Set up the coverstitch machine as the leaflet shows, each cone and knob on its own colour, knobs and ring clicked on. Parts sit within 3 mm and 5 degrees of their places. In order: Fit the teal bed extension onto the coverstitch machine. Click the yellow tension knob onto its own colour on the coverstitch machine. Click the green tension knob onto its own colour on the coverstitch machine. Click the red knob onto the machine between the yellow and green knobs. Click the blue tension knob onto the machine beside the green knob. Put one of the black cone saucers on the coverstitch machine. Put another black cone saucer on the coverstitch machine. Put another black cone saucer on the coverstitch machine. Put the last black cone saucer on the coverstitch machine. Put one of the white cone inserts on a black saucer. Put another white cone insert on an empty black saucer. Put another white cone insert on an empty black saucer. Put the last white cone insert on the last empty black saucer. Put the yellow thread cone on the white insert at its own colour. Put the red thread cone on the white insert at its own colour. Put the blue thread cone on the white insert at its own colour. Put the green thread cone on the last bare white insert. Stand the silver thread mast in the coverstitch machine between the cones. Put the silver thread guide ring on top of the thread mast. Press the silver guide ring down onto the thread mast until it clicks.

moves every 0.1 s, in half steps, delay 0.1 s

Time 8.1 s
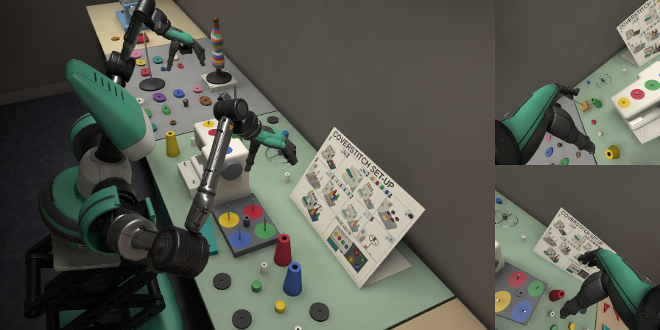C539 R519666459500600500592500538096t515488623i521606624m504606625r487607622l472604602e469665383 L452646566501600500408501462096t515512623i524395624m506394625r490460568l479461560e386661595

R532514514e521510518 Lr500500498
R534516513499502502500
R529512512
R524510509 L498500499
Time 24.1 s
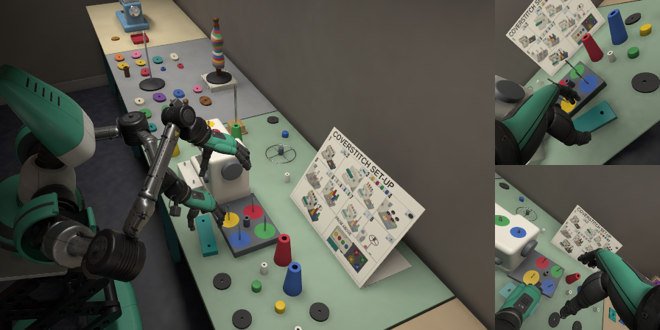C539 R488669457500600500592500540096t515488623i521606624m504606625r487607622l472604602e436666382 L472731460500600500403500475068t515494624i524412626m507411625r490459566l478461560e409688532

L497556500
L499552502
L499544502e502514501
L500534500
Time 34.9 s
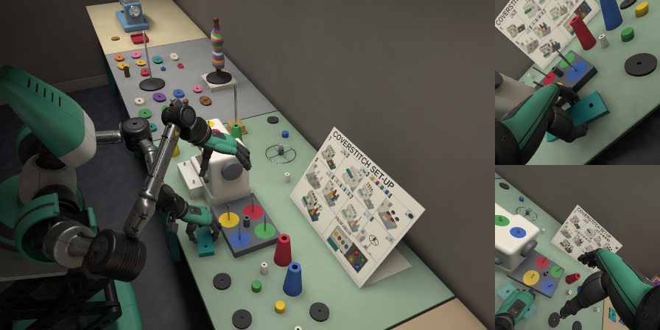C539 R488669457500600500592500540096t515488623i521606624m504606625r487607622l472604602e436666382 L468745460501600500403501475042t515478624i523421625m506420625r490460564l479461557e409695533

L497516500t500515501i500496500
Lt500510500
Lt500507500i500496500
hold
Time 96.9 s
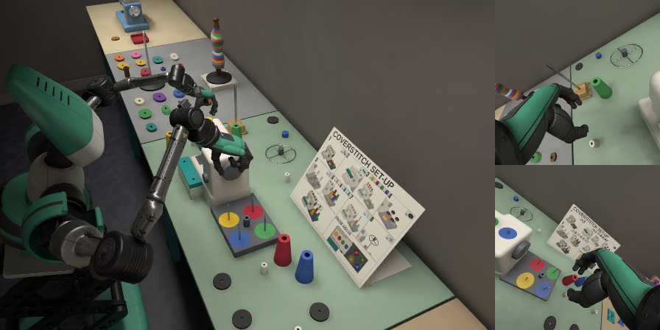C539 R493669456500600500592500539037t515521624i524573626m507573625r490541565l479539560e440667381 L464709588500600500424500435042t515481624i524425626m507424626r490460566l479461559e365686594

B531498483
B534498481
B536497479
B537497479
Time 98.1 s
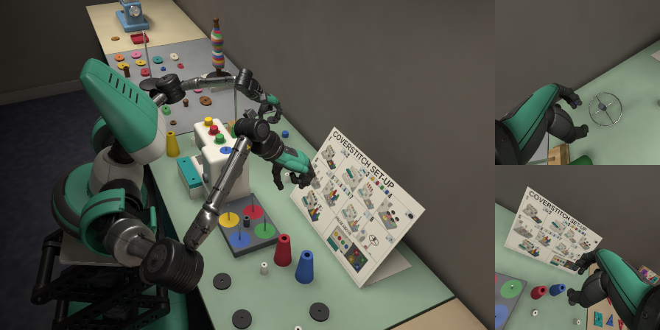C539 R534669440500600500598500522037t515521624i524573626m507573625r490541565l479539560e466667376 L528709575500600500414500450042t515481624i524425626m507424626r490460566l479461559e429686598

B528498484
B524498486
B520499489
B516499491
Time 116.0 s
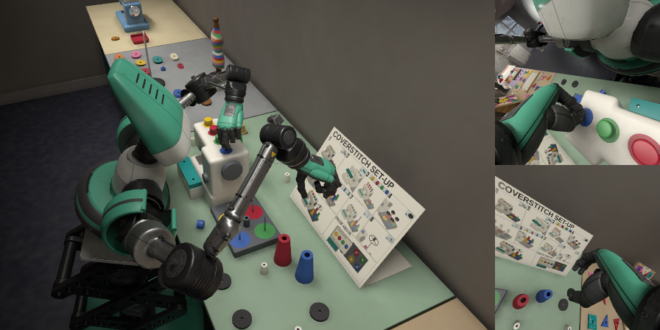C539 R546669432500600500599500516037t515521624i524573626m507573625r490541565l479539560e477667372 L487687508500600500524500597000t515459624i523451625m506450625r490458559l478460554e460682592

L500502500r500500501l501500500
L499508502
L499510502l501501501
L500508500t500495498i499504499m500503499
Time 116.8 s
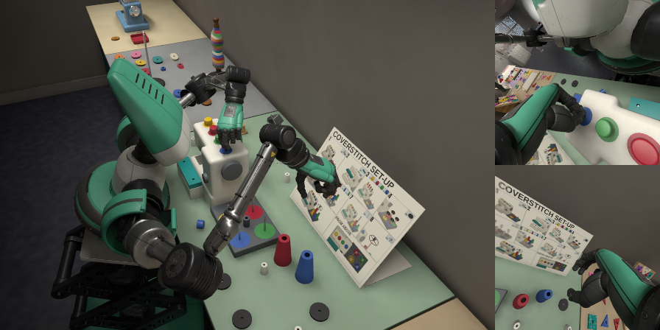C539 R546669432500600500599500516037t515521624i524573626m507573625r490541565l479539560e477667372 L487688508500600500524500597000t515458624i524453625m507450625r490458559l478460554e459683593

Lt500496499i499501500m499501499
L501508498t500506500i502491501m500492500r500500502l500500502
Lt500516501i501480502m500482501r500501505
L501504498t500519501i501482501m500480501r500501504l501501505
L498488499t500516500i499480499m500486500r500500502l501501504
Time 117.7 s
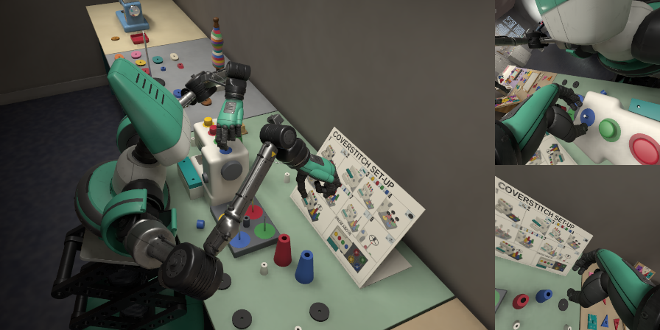C539 R546669432500600500599500516037t515521624i524573626m507573625r490541565l479539560e477667372 L487684509500600500524500597035t515478624i524428625m506429625r490459564l479461559e460681592

L507508526
L502518507
L500524497
L500526497
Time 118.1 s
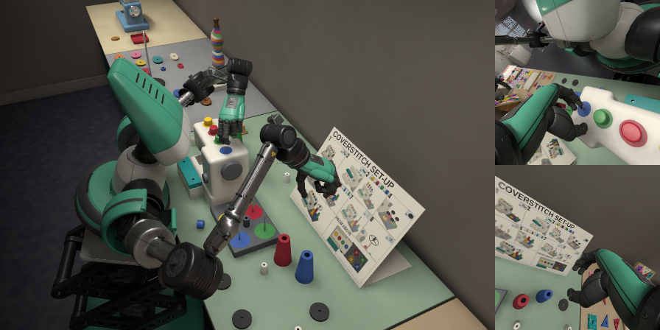C539 R546669433500600500599500516037t515521624i524573626m507573625r490541565l479539560e477667372 L488684514500600500524500597034t515478624i524429626m506429625r490459566l479461560e457682594

L498526499
L499520502
L500512500
L500498500i499500499
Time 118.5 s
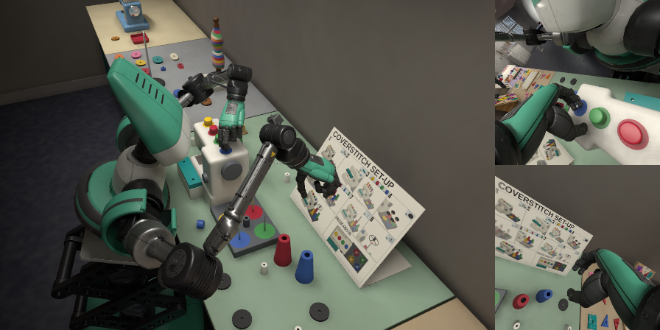C539 R546669432500600500599500516037t515521624i524573626m507573625r490541565l479539560e477667372 L488689514500600500524500597033t515478624i525429626m506429625r490459566l479461560e456685595

L500482500
L500468500
L500462500i498501500
L497472487i499500500e508480491
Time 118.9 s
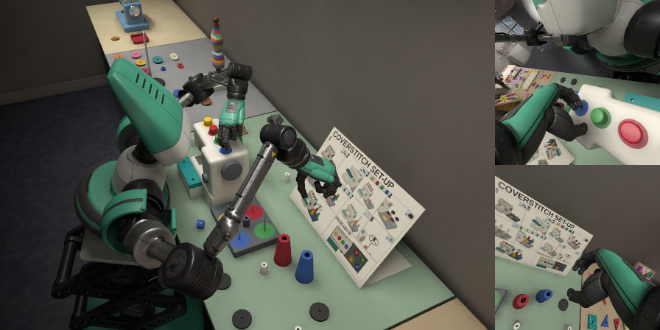C539 R546669432500600500599500516037t515521624i524573626m507573625r490541565l479539560e477667372 L488687514500600500524500597034t515478625i524429625m506429625r490459566l479461560e457684594

L491486467i500500501
L489502460
L492516475i501500500
L498524493
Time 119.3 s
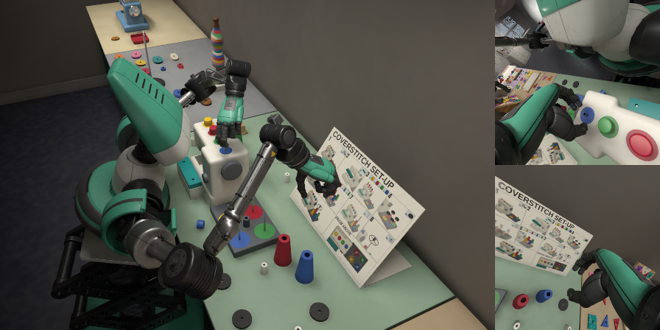C539 R546669432500600500599500516037t515521624i524573626m507573625r490541565l479539560e477667372 L487684509500600500524500597034t515478624i523428626m506429625r490459566l479461560e460680592

L499526502
L499520502
L500510500
hold
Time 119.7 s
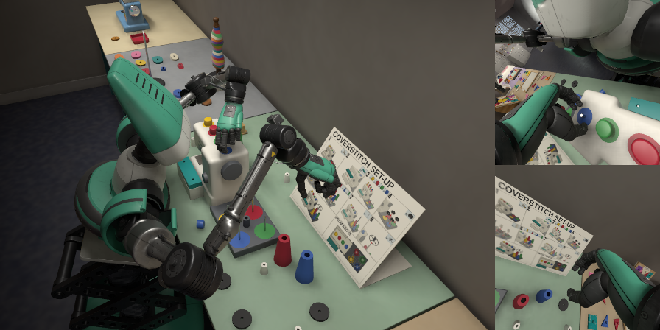C539 R546669432500600500599500516037t515521624i524573626m507573625r490541565l479539560e477667372 L486688508500600500524500597034t515478624i524429625m506429625r490459566l479461560e459683593

hold
hold
Lt500495500i500504500m500505500
hold
Lt500495500i500504500m500505500
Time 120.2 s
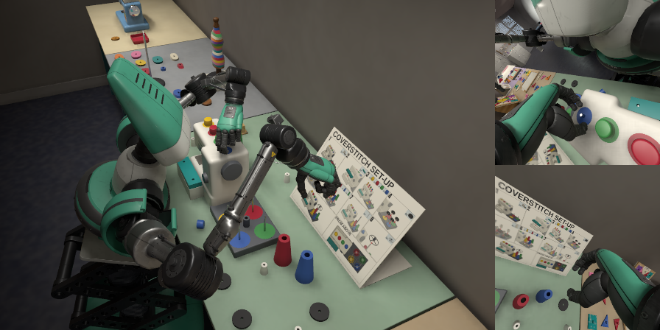C539 R546669432500600500599500516037t515521624i524573626m507573625r490541565l479539560e477667372 L487689508500600500524500597029t515475625i524430625m506431625r490459566l479461560e459683593

Lt500495500i500504500m500505500
Lt500495500i500504500m500505500
Li500504500m500505500
Lt500495500i500504500m500505500
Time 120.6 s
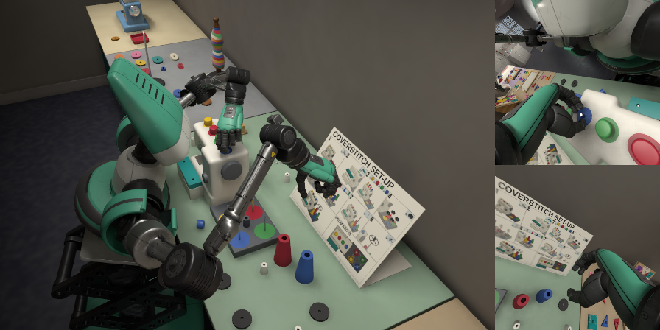C539 R546669432500600500599500516037t515521624i524573626m507573625r490541565l479539560e477667372 L487689508500600500524500597018t515469625i524435625m506437625r490459566l479461560e459683593

Lt500495500i500504500m500505500
Lt500495500i500505500m500505500
Lt500495500i500505500m500505500
Lt500495500i500505500m500505500
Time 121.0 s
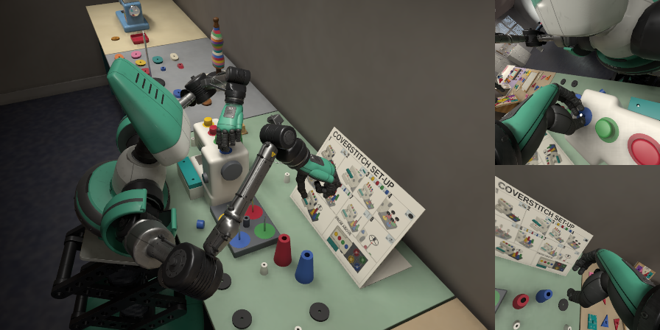C539 R546669432500600500599500516037t515521624i524573626m507573625r490541565l479539560e477667372 L487689508500600500524500597007t515464625i524441625m506443625r490459566l479461560e459683593

Lt500495500i500505500m500505500
Lt500500499i500505500m500504500
Lt500501499i500505500
Lt500494498i499501499m500501499r500500499l500500499
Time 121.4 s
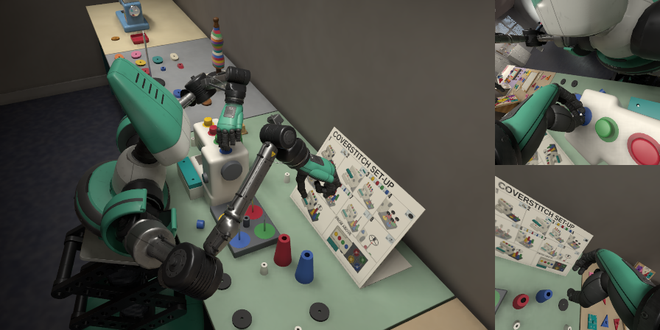C539 R546669432500600500599500516037t515521624i524573626m507573625r490541565l479539560e477667372 L487689508500600500524500597000t515462625i524446626m506449626r490459566l479461560e459683593

Lr500500497l500500498
Ll501500497
Lr500500497
Li500501500l500499498
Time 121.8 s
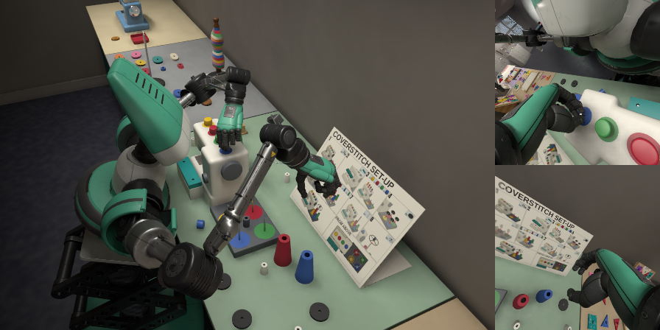C539 R546669433500600500599500516037t515521624i524573626m507573625r490541565l479539560e477667372 L487689508500600500524500597000t515460624i523446625m506449625r490459564l479461558e459683593

hold
L498498499r500500499
L498496499
L500492497
L500492497t501495499
L498494499
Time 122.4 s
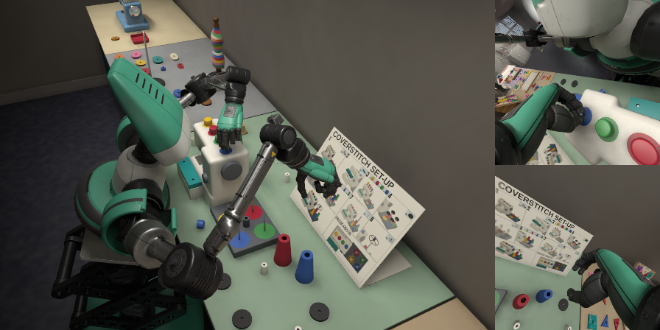C539 R546669432500600500599500516037t515521624i524573626m507573625r490541565l479539560e477667372 L487688508500600500524500597000t515460624i524446625m506449625r490459562l478460556e459683593

hold
hold
hold
L500490500t500493498i499502499m499503499r500499499l501500499
L500482500i499503499m499504498r500499497l501499498
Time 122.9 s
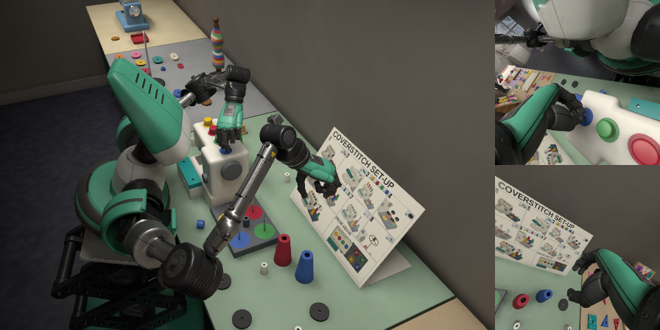C539 R546669432500600500599500516037t515521624i524573626m507573625r490541565l479539560e477667372 L486687508500600500524500597000t515458624i523447625m506448625r490459562l478460556e459682592

L500484500t500496499i500501500m500502499
Lt500498499l500500498
L500504500l500501500
L500510500t500497499r500500501
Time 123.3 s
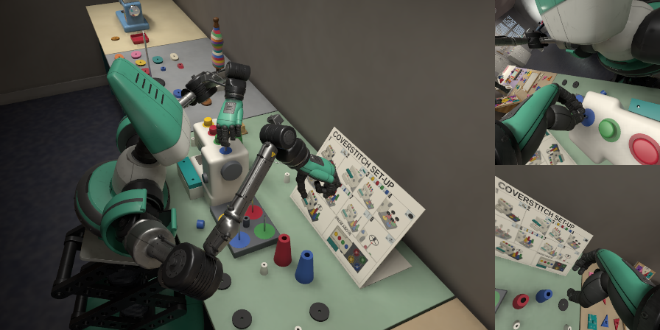C539 R546669432500600500599500516037t515521624i524573626m507573625r490541565l479539560e477667372 L487685508500600500524500597000t515457624i523447625m506448625r490459559l479459554e460681592

L500514500
L499512502
hold
L498502499
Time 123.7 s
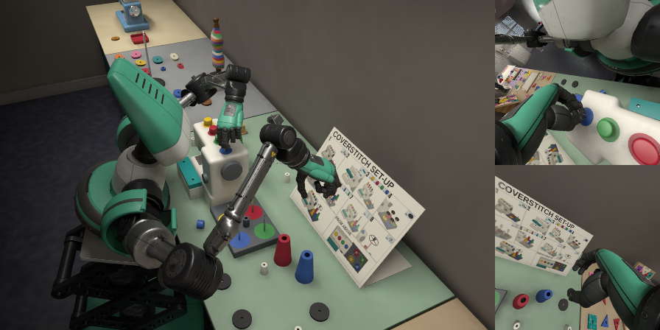C539 R546669432500600500599500516037t515521624i524573626m507573625r490541565l479539560e477667372 L487687508500600500524500597000t515457624i524447625m506448625r490459560l479460554e460683592

hold
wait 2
L500502500t500499500i500499500m500500499r500500501l500500501
Lt500507500i500492500m500492500r500500502l500500502
L500500500t500517500i502485500m500484500r500501505l501502503
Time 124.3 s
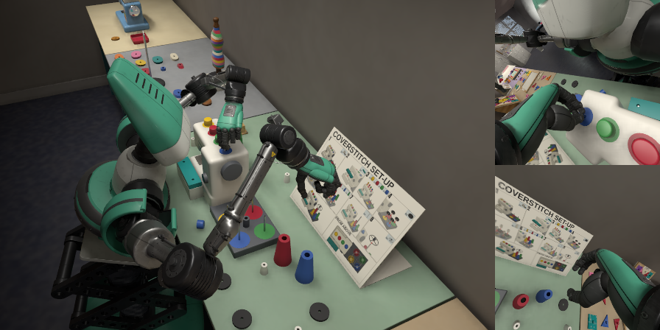C539 R546669432500600500599500516037t515521624i524573626m507573625r490541565l479539560e477667372 L487688508500600500524500597000t515457624i524447625m507448625r490459560l479460554e460683592

L500494500t500520500i500484500m500482500l501502503
L497480500r500501503
L497470503m500494500r500500502l500500501e500484497
L503474521l500499501e492488504
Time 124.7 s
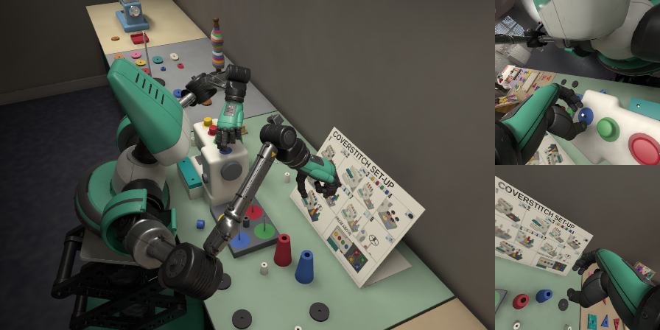C539 R546670432500600500599500516037t515521624i524573626m507573625r490541565l479539560e477667372 L487686508500600500524500597029t515475624i524431625m507430625r491460565l479462558e460682592

L509488539i500499500e481498513
L507502535l500499501e483508514
L503512515
L499522502
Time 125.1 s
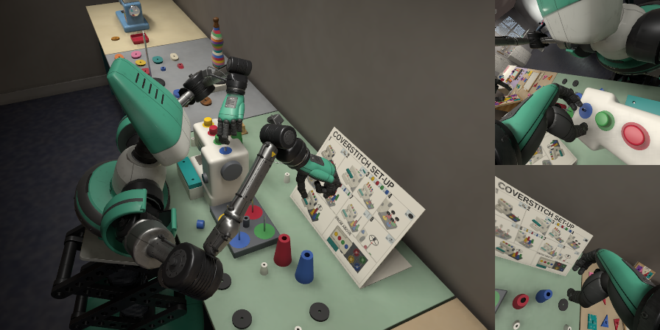C539 R546669432500600500599500516037t515521624i524573626m507573625r490541565l479539560e477666372 L488683513500600500524500597034t515478624i524429625m507429625r491460566l479461559e457681594

L501524498
L500526500
L497524500
L498516499
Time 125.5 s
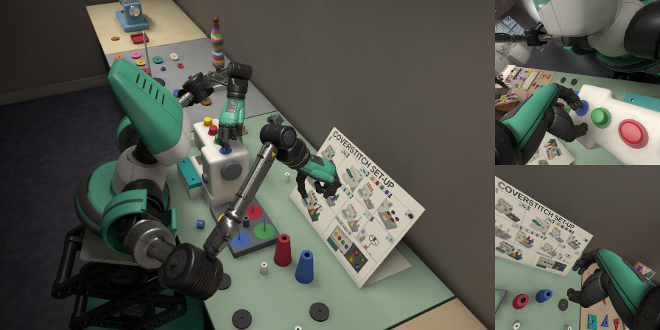C539 R546669432500600500599500516037t515521624i524573626m507573625r490541565l479539560e477667372 L488688514500600500524500597034t515478624i524428625m507429625r491460566l479461559e456684595

L500508500m500499501
L502492501
L502476501
L500466500
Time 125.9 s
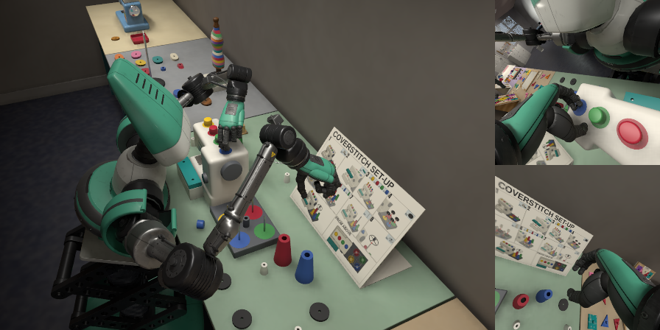C539 R546670432500600500599500516037t515521624i524573626m507573625r490541565l479539560e477667372 L488689514500600500524500597034t515478624i524428625m506428625r491460566l479461559e456685595

L498466496
L494478476
L489492460e516482484
L490512465
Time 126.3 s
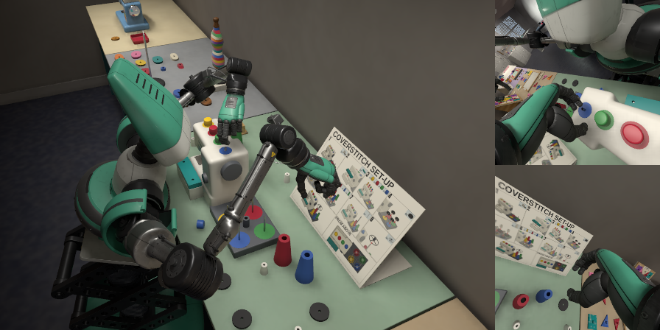C539 R546669432500600500599500516037t515521624i524573626m507573625r490541565l479539560e477667372 L487683512500600500524500597034t515478624i524428625m506428625r491460566l479461559e459682593

L494522485
L498526499
L500524503
L500514500
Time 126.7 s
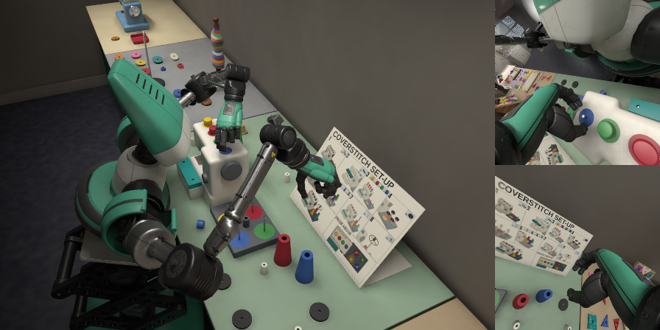C539 R546669432500600500599500516037t515521624i524573626m507573625r490541565l479539560e477667372 L486686508500600500524500597034t515478624i524428625m506428625r491460566l479461559e459682592

hold
L500500500
hold
hold
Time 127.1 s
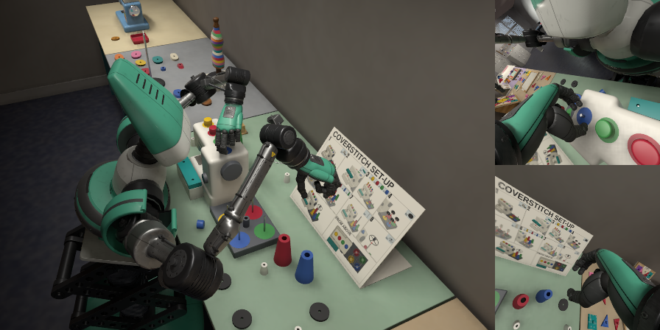C539 R546669432500600500599500516037t515521624i524573626m507573625r490541565l479539560e477667372 L486689508500600500524500597034t515478624i524428625m506428625r491460566l479461559e459683593

hold
Lt500498500i500502500m500503500
Lt500496500i500504500m500505500
Li500504500m500505500
Lt500496500i500505500m500505500
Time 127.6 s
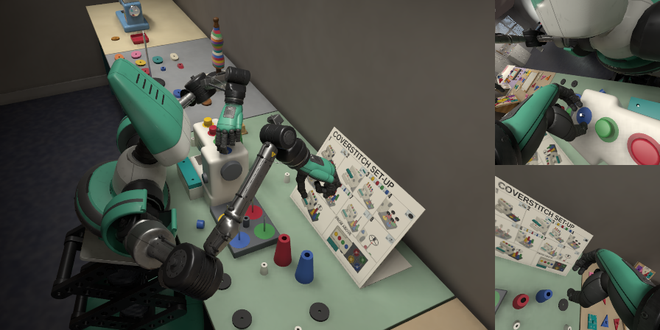C539 R546669432500600500599500516037t515521624i524573626m507573625r490541565l479539560e477667372 L486689508500600500524500597029t515475624i524431625m506432625r491460566l479461559e459683593

Lt500497500i500505500m500505500
Lt500497500m500505500
Lt500497500i500505500m500505500
Lt500497500i500505500m500505500
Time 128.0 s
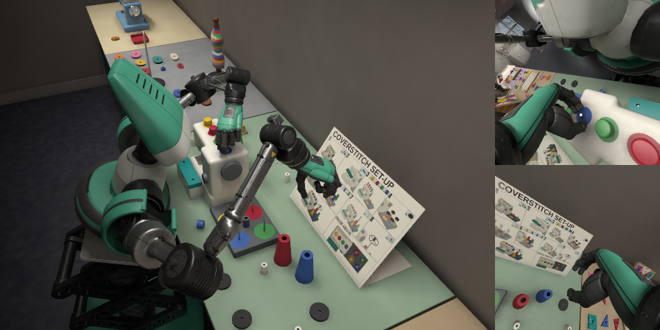C539 R546669432500600500599500516037t515521624i524573626m507573625r490541565l479539560e477667372 L486689508500600500524500597021t515472624i524436625m506437625r491460566l479461559e459683593

Lt500496500i500505500m500505500
Li500505500m500505500
Lt500496500i500505500m500505500
Lt499496500i500505500m500505500
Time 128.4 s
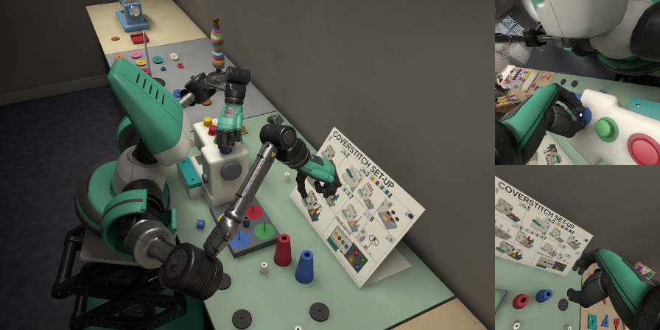C539 R546669432500600500599500516037t515521624i524573626m507573625r490541565l479539560e477667372 L486689508500600500524500597010t516468624i524442625m506444626r491460566l479461559e459683593

Lt499496500i500505500m500505500
Lt500496500i500505500
Lt500496500
Lt500496500i500500499
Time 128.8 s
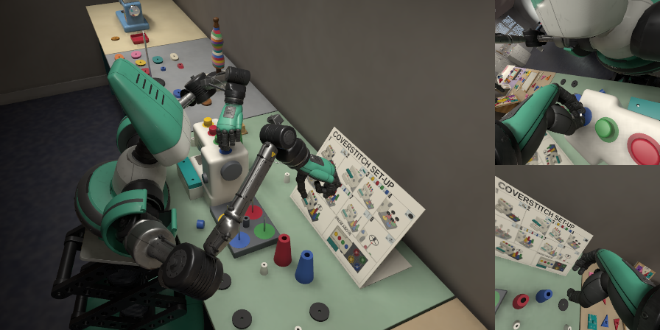C539 R546669432500600500599500516037t515521624i524573626m507573625r490541565l479539560e477667372 L486689508500600500524500597001t515464624i524447626m506449626r491460566l479461559e459683593

Lt500496500
Lt500497499i499504499m500502499r500500499
Lr500500497l500500498
Lt500497499m500503499
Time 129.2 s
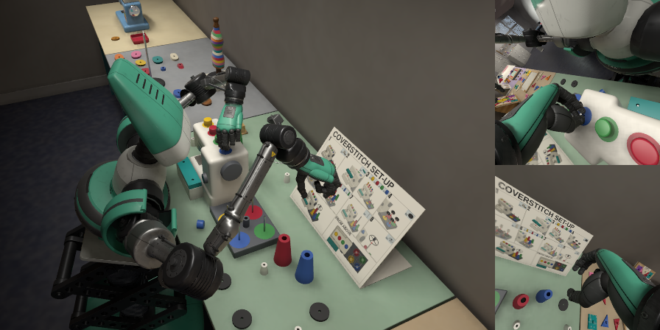C539 R546669432500600500599500516037t515521624i524573626m507573625r490541565l479539560e477667372 L486689508500600500524500597000t515461624i524448626m506450625r491460566l479461559e459683593

Li499504499r500500497l500500497
hold
L500498500i499504499r499499498
L500496500
L500494500
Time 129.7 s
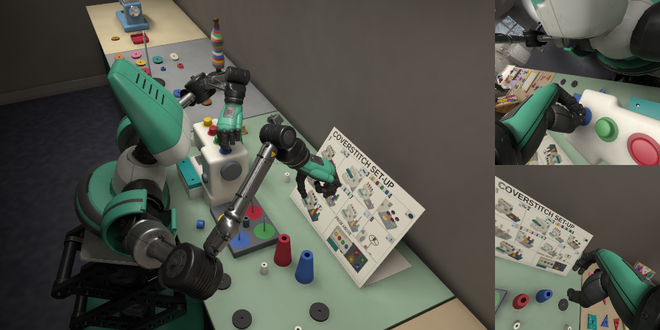C539 R546669432500600500599500516037t515521624i524573626m507573625r490541565l479539560e477667372 L486688508500600500524500597000t515461624i524449626m506452625r490459562l479461556e459683593

L500494500t500496499m500501500
L500494500i499501500m500500499
Lm500500499
hold
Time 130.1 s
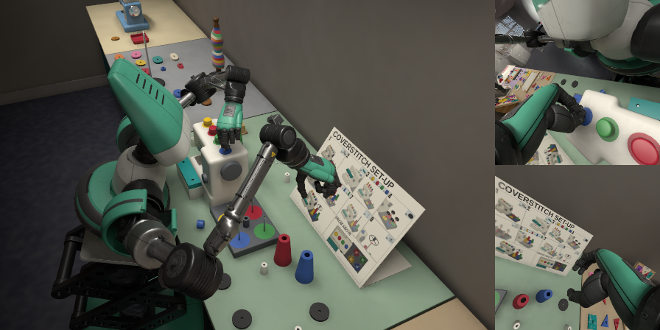C539 R546669432500600500599500516037t515521624i524573626m507573625r490541565l479539560e477667372 L486688508500600500524500597000t515461624i524452625m506451625r490459562l478461556e459682593

hold
L500494500t501494498i500502499m500502499r500500499l500499499
L500490500t501493498i499503499m499503499r500499498l501499498
L498490499t501492497i499503498r500499497l501499498
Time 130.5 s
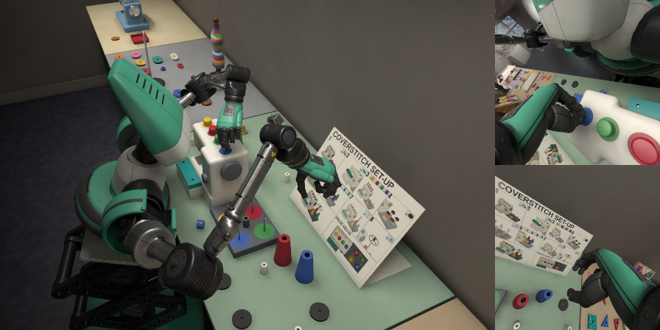C539 R546669432500600500599500516037t515521624i524573626m507573625r490541565l479539560e477667372 L486687508500600500524500597000t515460624i523451625m506450625r490459561l478460556e459682593

Lt500497499i500501499m500501499l500499498
L500504500r500500499l500500499
L500510500
L500514500m500502500r500501501l501501501
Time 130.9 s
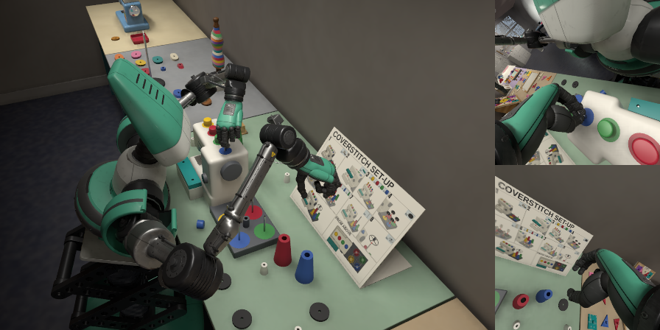C539 R546669432500600500599500516037t515521624i524573626m507573625r490541565l479539560e477667372 L486687508500600500524500597000t515459624i524450625m506450624r490458559l478459553e460682592

L500512500
L500508500r500500501
Lt501495498i499505499m499505498
Lr500499499
